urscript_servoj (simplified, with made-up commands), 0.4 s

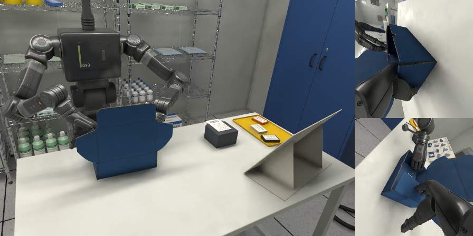R joints 42 26 -29 96 57 -83 -43, 520 -136 103, 26 -9 -96, 29 96 -1, 96, tips 15 -12 123, 19 105 124, 4 103 125, -12 97 123, -28 94 107. L joints 52 37 -65 88 65 -39 -65, 570 107 25, 66 3 -75, 3 100 7, 4, tips 12 -38 123, 21 -57 123, 4 -57 124, -12 -57 121, -27 -58 109. Torso joints 349. Base. Camera 1401 -261 658, -77 45 -45, 47 88 6
right: servoj([0.7347, 0.4609, -0.5029, 1.6841, 0.9985, -1.4404, -0.7456])
right: rq_move(0)
right: set_thumb([0.015, -0.012, 0.123])
right: set_index([0.019, 0.105, 0.124])
right: set_middle([0.004, 0.103, 0.125])
right: set_ring([-0.012, 0.097, 0.123])
right: set_little([-0.028, 0.094, 0.107])
left: servoj([0.9074, 0.6413, -1.1337, 1.5365, 1.1283, -0.6817, -1.1284])
left: rq_move(245)
left: set_thumb([0.012, -0.038, 0.123])
left: set_index([0.021, -0.057, 0.123])
left: set_middle([0.004, -0.057, 0.124])
left: set_ring([-0.012, -0.057, 0.121])
left: set_little([-0.027, -0.058, 0.109])
set_torso([0.349])
set_base([0.000, 0.000, 0.0000])

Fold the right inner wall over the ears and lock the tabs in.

right: servoj([0.7347, 0.4411, -0.4831, 1.5954, 1.0663, -1.3638, -0.8904])
right: rq_move(5)
right: set_thumb([0.015, -0.008, 0.124])
right: set_index([0.021, 0.102, 0.125])
right: set_middle([0.004, 0.101, 0.125])
right: set_ring([-0.013, 0.101, 0.122])
right: set_little([-0.028, 0.100, 0.105])
left: servoj([0.9007, 0.6302, -1.1441, 1.5070, 1.1441, -0.6781, -1.1509])
left: rq_move(255)
left: set_thumb([0.019, -0.065, 0.111])
left: set_index([0.020, -0.046, 0.120])
left: set_middle([0.004, -0.051, 0.122])
left: set_ring([-0.012, -0.055, 0.121])
set_base([0.000, 0.000, -0.0002])
